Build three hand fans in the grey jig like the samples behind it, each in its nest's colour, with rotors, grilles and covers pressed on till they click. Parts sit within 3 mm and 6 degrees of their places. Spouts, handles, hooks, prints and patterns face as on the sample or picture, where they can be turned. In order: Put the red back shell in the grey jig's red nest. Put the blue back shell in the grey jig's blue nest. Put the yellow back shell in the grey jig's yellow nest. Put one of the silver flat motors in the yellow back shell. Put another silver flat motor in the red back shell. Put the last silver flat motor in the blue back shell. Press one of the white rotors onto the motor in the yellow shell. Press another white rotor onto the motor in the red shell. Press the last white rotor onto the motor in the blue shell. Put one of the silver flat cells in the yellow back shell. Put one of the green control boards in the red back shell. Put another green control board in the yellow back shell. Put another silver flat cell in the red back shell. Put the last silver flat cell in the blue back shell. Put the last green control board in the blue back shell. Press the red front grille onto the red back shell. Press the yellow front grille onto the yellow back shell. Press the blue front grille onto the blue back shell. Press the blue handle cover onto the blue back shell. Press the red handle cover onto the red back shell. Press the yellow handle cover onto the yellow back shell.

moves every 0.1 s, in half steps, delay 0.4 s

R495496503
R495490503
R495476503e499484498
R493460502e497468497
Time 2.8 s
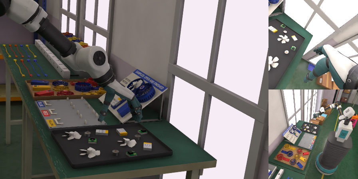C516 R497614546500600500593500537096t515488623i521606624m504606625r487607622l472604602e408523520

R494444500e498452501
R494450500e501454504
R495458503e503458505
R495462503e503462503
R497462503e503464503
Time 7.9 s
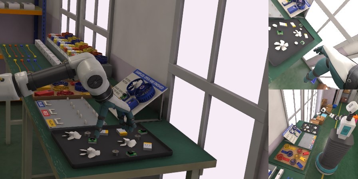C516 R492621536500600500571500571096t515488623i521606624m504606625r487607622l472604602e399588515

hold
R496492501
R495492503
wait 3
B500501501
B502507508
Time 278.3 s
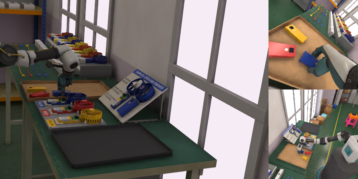C516 R419659741500600500465500594037t516519624i523571626m506571624r490543556l478542551e363602678

R496496499500498500500t500508499i500496499m500496499
Rt500499500i500501500m500501500
Rt500497500i500503500m500503500
Rt500496500i500505500m500505500
Rt500495500i500507500m500508501r500498504l500499504
Rt499497500i500505500m500505501r500499504l500499503
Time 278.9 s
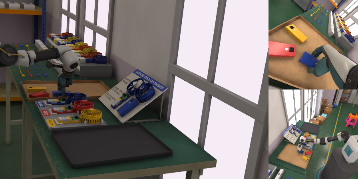C516 R419659741500600500464500593039t516518625i523572626m506572625r490543556l478542551e363602679

Rt499500500r500498507l501498506
Rr500500504l501499503
Rt500507500i500495500m500495500r500499506l501499505
hold
Ri500494500m500494500
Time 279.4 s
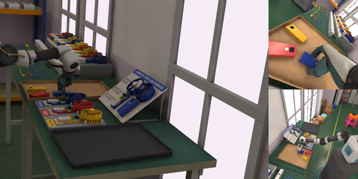C516 R419659741500600500464500593051t515513625i523579626m506579626r490542559l478541554e363602679

Rt500505500i500494500m500494500
Rt500499500i500499500m500497500
Rt501512498i500495499m500495498r500500499l500500499
Rt502524494i499490497m500491496r500500497l500500497
Rt503534490i499485496m500486495l501500497
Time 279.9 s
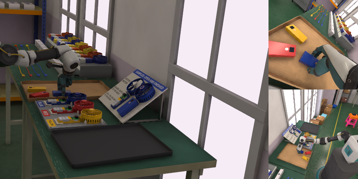C516 R419659741500600500464500593041t515519625i523574626m506574626r490540566l479539559e363602679

R496484499t502532490r500500497
R497464497t502532490i498483496m499484495r500500497l501501498
R497446479l501501498
R498438452t503531490r500500497l500500498
R500442423499498502500r500501497l500500498
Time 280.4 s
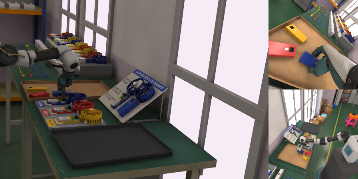C516 R419659741500600500464500593037t515521624i524573625m507573625r490540563l479539557e363602679

R500452407499496502500
R498466398r500501497l500501498
R499478396500498500500
R499492396500498500500
R500506401r500501499l500501499
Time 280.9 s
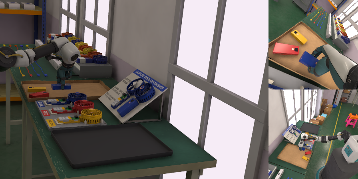C516 R420646730500600500464500593037t515521624i523573625m506573625r490541559l479540554e365603667

R499520425499498502500
R499534458
R497532489500498500500
R498518501
hold
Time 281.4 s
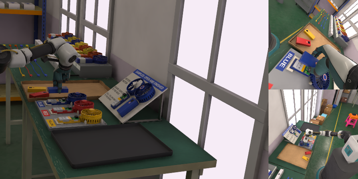C516 R420644703500600500462500592037t515521624i523573625m506573625r490542557l478541552e369596637

hold
hold
hold
hold
hold
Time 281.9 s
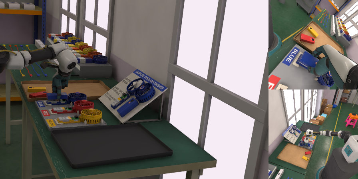C516 R420650701500600500461500592037t515521624i523573625m506573625r490542557l478542551e368596634

hold
hold
R498496501
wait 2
R498500501
R498502499500502500500
R498510499
R496518499
R496520501
R498518501
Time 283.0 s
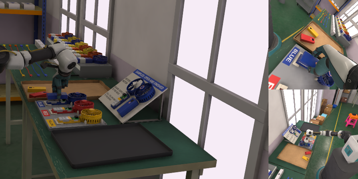C516 R420650701500600500461500592037t515521624i523573625m506573625r490542557l478542551e368596634

hold
hold
hold
R498506499
R498500501
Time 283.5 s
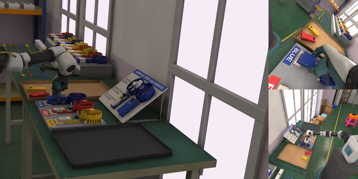C516 R420653701500600500462500592037t515521624i523572625m506572625r490542557l478542551e367598635

R498500501
R498500499
hold
R499502498
hold
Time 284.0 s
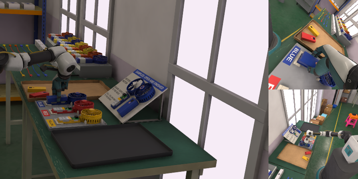C516 R420653701500600500462500592037t515520624i523572625m506572625r490542557l478542551e367597635

hold
R499504498
R499506498
R499508498
R498510499
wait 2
R499502498
R499494498
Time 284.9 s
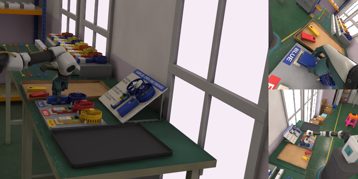C516 R420653700500600500462500592037t515521624i523572625m506572625r490542557l478542551e367597635

R499492498
hold
hold
R496496501
R496498501
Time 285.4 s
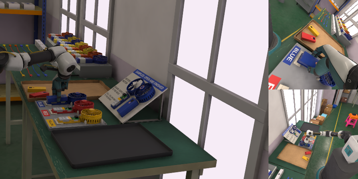C516 R420653700500600500462500592037t515521624i523572625m506572625r490542557l478542551e367597635

hold
hold
hold
R498500499
R498504499
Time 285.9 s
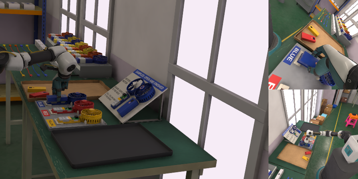C516 R420653700500600500462500592037t515521624i523572625m506572625r490542557l478542551e367597634

R498508501
R498506501
hold
R500498500
R498498499
hold
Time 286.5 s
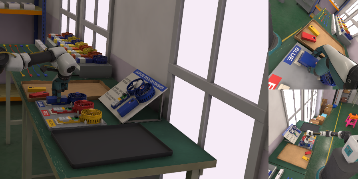C516 R420654700500600500462500592037t515521624i523572625m506572625r490542557l478542551e367598635

hold
R498504501
R498510501
R498516499
R498522499
R498526499
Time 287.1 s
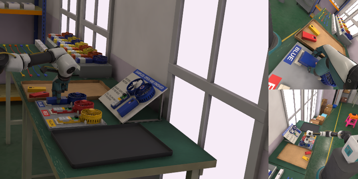C516 R420655700500600500462500592037t515521624i523572625m506572625r490542557l478542551e367598635

R500530500
R500530500
hold
R498520499
R498510499
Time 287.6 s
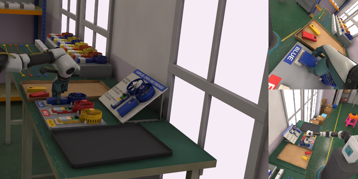C516 R420656700501600500461500592037t515520624i523572625m506572625r490542557l478542551e367598637

R498504499
R498500499
R498498499
hold
hold
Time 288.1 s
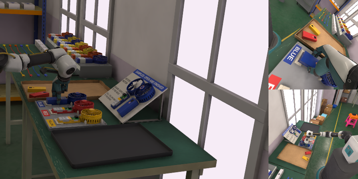C516 R420656700500600500461500592037t515520624i523572625m506572624r490542557l478542551e367599637

R498498499t501517497i499492499m500492498
R499496502t501500500i500499500m500499500
Rt500498500i500502500m500502500
Rt500496500i500504500m500504500
Rt500493500i500508500m500508500r500499502l500499501
Rt499494500i500508500m500508500r500500504l500498504
Rt500497500i500504500m500504500r500499504l500499503
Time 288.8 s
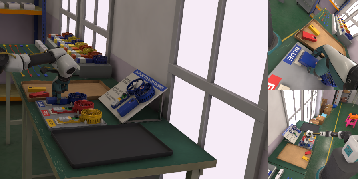C516 R420655700500600500461500592040t516518624i523573626m507573625r490542557l478542551e367598636

Rr500497504l501498503
R496484501t500499500i500501500m500501500r500498504l501499504
R496460501501498498500t500499500i500501500m500501500l501499504
R482450514501490498500r500500502l500501503
R455458538500476500500r500500502l500500502
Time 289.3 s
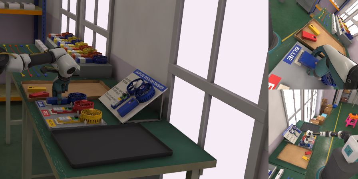C516 R421655700500600500462500592055t515512624i523581626m507581625r490542560l478540554e367598636

R432476562500466500500
R419488578500462500500r500501501
R414500582500462500500r500501501
R415510579499462502500
R427516565500466500500
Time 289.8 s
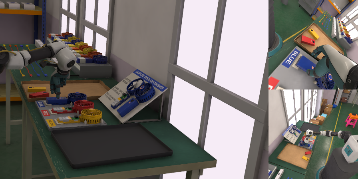C516 R417648703501600500454500589056t515512624i523582626m507582625r490539564l478539559e367597635

R451518545500474500500
R473514524500484500500
R488508507500492500500
R496500501
hold
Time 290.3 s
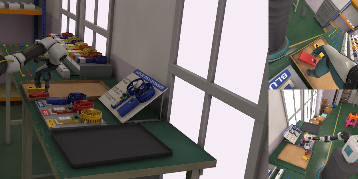C516 R396649723500600500428500569056t515511624i523582626m507582625r490540566l478539560e358610655

hold
hold
R499512498499500502500
R501528496
R501534496
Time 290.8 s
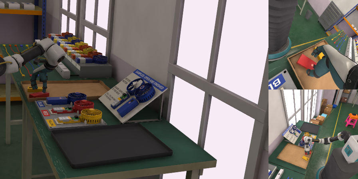C516 R393651726501600500423500563056t515511624i523582626m507582625r490540566l478539560e356612660

R499528498498500499500
R496516499
hold
hold
R498496499
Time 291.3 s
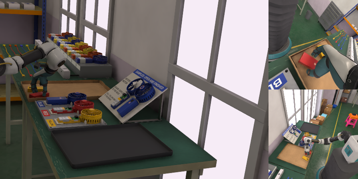C516 R393657725499600500423500563056t515511624i523582626m507582625r490540566l478539560e355612661

hold
R498498499
hold
R498498499
R498498499
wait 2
Rt500505500i500495500m500495500
hold
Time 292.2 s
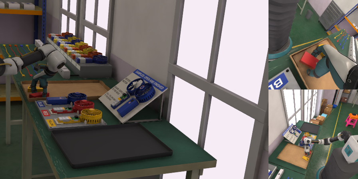C516 R393659725500600499423500563056t515511624i523582626m507582625r490540566l478539560e354613662

Rt500505500i500495500m500495500
Rt500504500i500495500m500495500
Rt500504500i500495500m500495500
Ri500495500m500495500
Rt500499500i500494500m500495500
Rt500506499i500497499m500498499
Rt501519496i499493498m499493497r500500498l501501498
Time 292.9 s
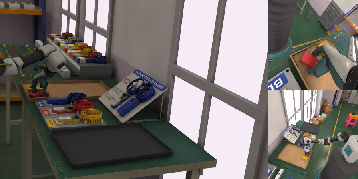C516 R393659725500600499423500563045t515517624i523576626m507576625r490540566l478539560e354613662

Rt502532492i499489497m499489496r500500497
R498494499t503532491i499486497m499487496l501500497
R498476499t503531491i499484496m500485495r500500497l501500497
R502454494502502499500i498483496r500500497
R518444470502510499500l500500498
